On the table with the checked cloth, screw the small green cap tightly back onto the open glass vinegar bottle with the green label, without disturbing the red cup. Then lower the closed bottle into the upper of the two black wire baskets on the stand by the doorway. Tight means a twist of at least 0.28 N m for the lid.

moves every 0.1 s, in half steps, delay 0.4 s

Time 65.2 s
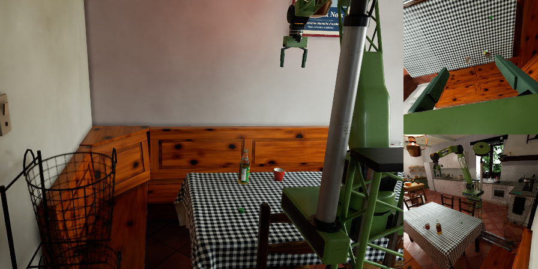C517 R615529663500600500401500486104e628436552

hold
B500500505
B500500518
B500500534
B500500549
B500500561
B500500567
B500500567
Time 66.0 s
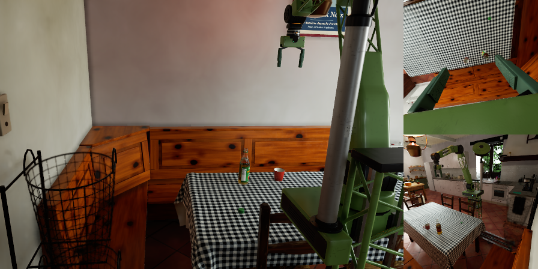C517 R609529662500600500402500482104e626436551

B500500562
B500500552
B500500539
B500500522
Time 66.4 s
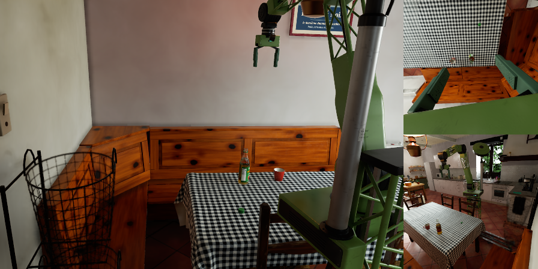C517 R575529654500600500406500465104e613436548

hold
hold
hold
hold
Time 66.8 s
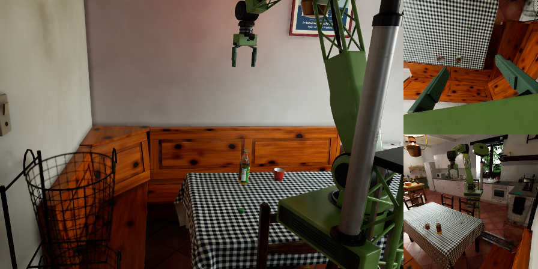C517 R549529643500600500412500452104e601436544

hold
R501514498500492500460
R502532497500484500460
R503550495500480500460
R503562492500478500460
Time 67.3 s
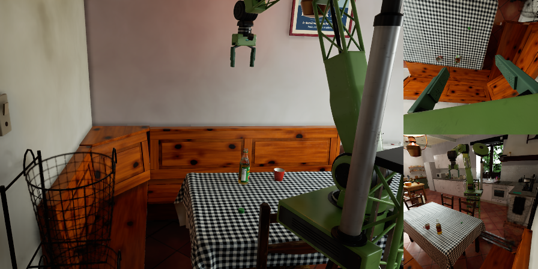C517 R549529643500600500413500451104e600436543

R505578489500478500472
R506592487500478500500
R506604487500478500500
R507606486500478500500
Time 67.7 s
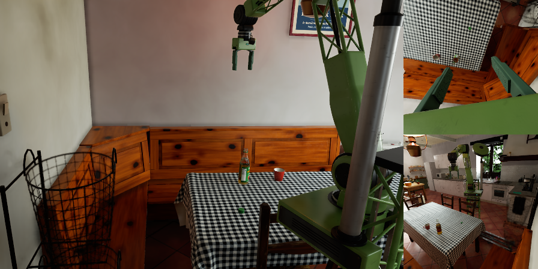C517 R549535642500600500418500443080e600437544

R507606486500478500500
R507608486500476500500
R507608486500476500500
R507608486500476500500
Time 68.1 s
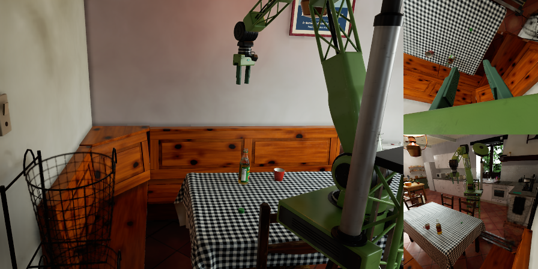C517 R551554639500600500428500430052e598439548

R507608486500476500500
R507608486500476500500
R507608486500476500500
R507608486500476500500
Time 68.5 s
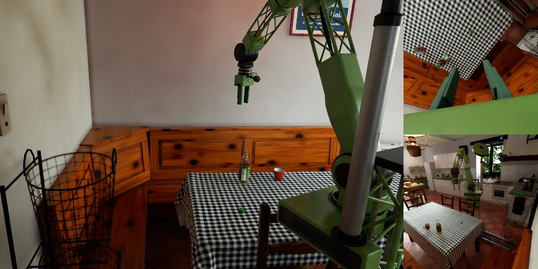C517 R552578636500600500442500419052e594443556

R507608486500476500500
R507606486502476501500
R507606486502476501500
R507608486500476500500
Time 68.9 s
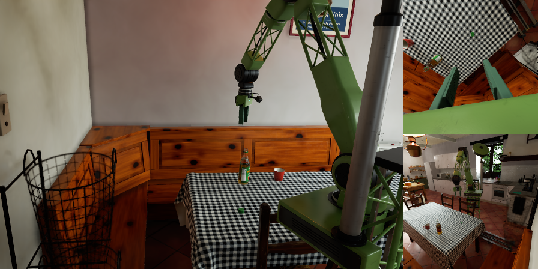C517 R554601633500600500458500409052e588450567

R506610487500476500500
R506608487500476500500
R506608487500476500500
R506608487500476500500
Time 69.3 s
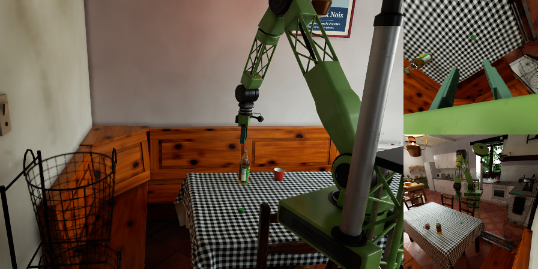C517 R555625630500600500475500403052e581460580

R505608489500476500500
R505608489500478500500
R503610492500478500500
R503608495500478500500
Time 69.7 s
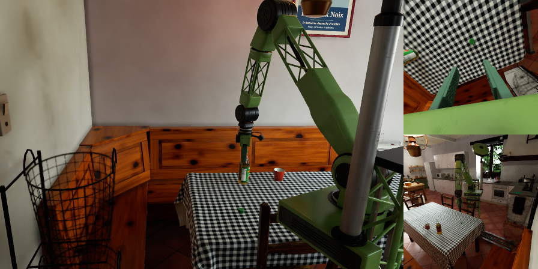C517 R557648627500600500493500400052e573475595

R503604495500478500500
R503600495502478501500
R502588497502478501500
R501572498500478500500
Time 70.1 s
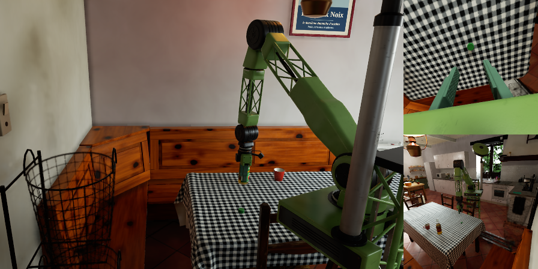C517 R557672625500600500510500401052e566495609

R501554498500480500500
R500542500500482500500
R500526500500488500500
R500512500500494500500
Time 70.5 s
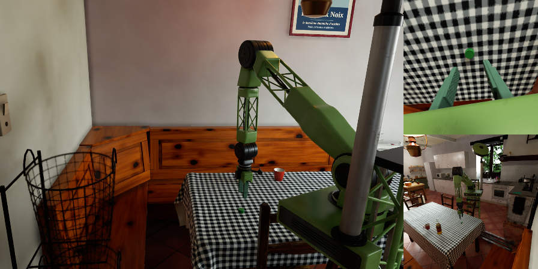C517 R558694624500600500527500404052e560515621

hold
hold
R499512502500500500494
R501524503
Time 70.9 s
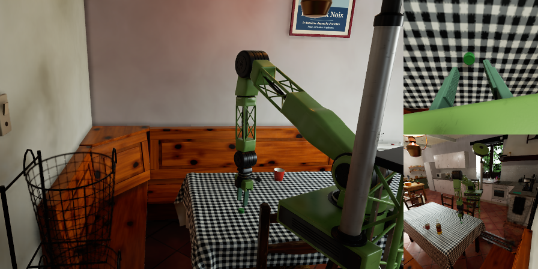C517 R558703624500600500539500408052e558524625

R501538503
R501542503
R501538503
R501530503
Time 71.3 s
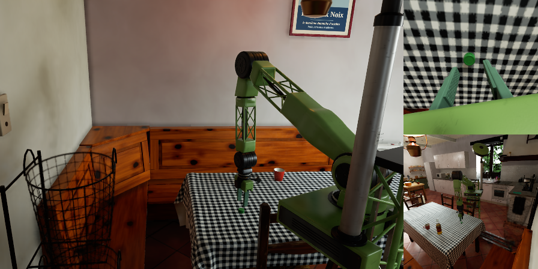C517 R558704624500600500540500408049e558526625

R500520500
R500514500
hold
hold
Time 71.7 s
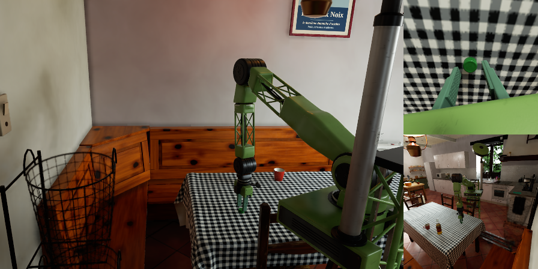C517 R558713625500600500540500408046e556534629

hold
R500500500500500500480
hold
hold
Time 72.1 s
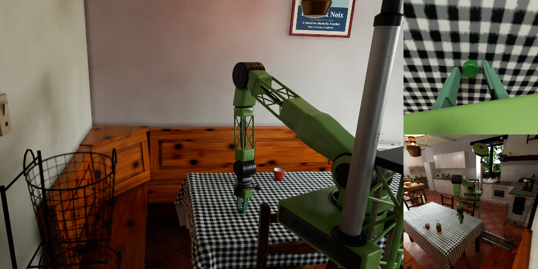C517 R558716625500600500540500408046e556537630

hold
hold
hold
R500500500500500500494
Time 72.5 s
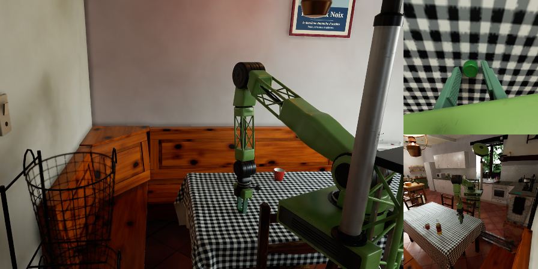C517 R558716625500600500540500408038e556537630

hold
hold
hold
hold
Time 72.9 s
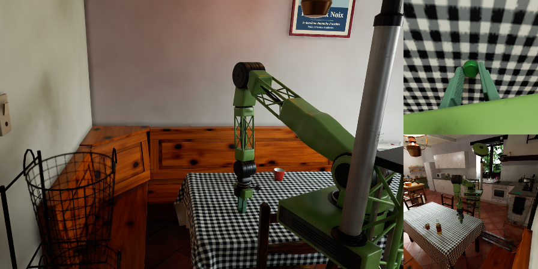C517 R558716625500600500540500408031e556537630

R500486500500490500500
R500470500500482500500
R501452503500478500500
R502440508500476500500
R503426521500476500500
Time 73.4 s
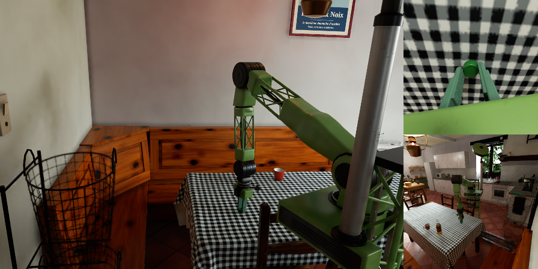C517 R558716625500600500540500409030e556537630

R505418537500476500500
R508420553500476500500
R511426567500476500500
R511430577500474500500
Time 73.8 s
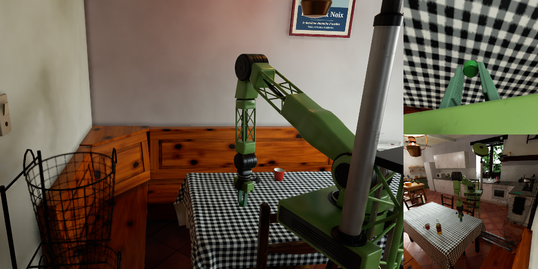C517 R559705626500600500556500417030e558528627

R511432582500474500500
R511434582500474500500
R511436582500474500500
R513436583500474500500
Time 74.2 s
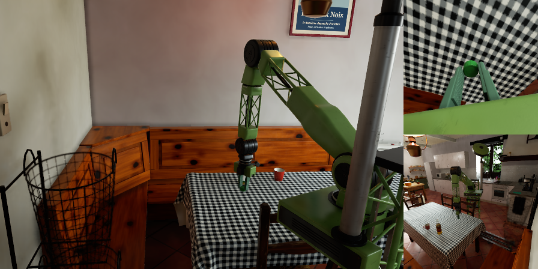C517 R560688638500600500570500428030e567512622

R513436583500474500500
R510436583502474501500
R511436582502474501500
R511436582500474500500
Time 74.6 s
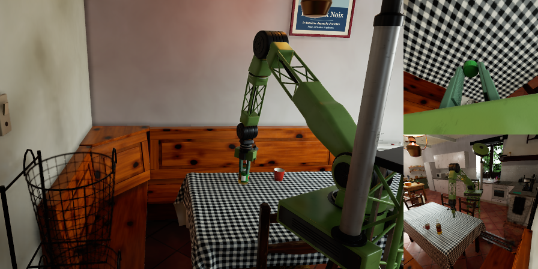C517 R563673656500600500583500444030e576502620

R511440584500474500500
R514450591501474498500
R515462594501474498500
R513482597502474501500
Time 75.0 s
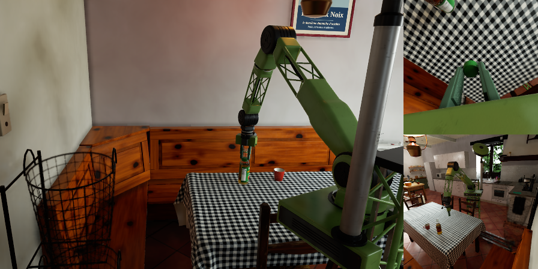C517 R565659674500600500592500461030e584497619

R515498594502476501500
R513510583500476500500
R510514569500476500500
R506512552502478501500
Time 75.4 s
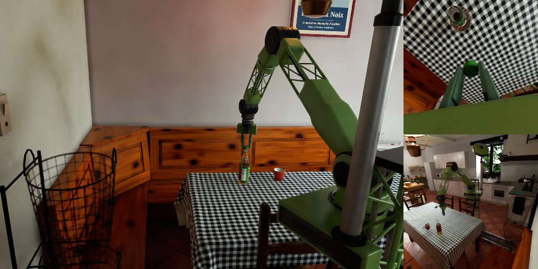C517 R568649693501600499598499480030e589497621

R506510538502480501500
R502504523
R499502512500496500500
R501502503
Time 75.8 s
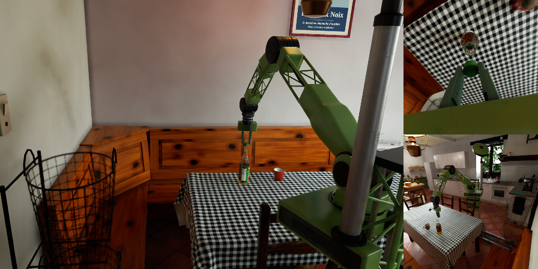C517 R571651710500600499600500498030e592507628

hold
R500500500
hold
hold
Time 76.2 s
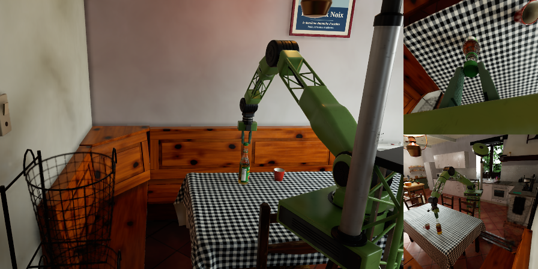C517 R571652715500600500600500505030e593511631

R500504500
R502510501
R502512501
R502510501
R502510501
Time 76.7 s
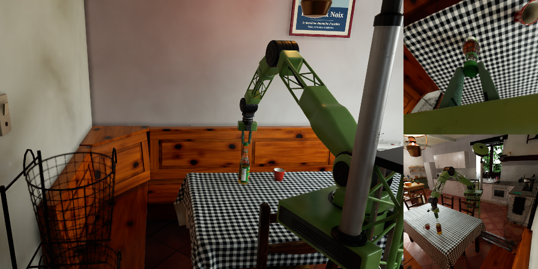C517 R571652715500600500600500505030e593512631

R501510503
R501510503
R502510501
R500510500
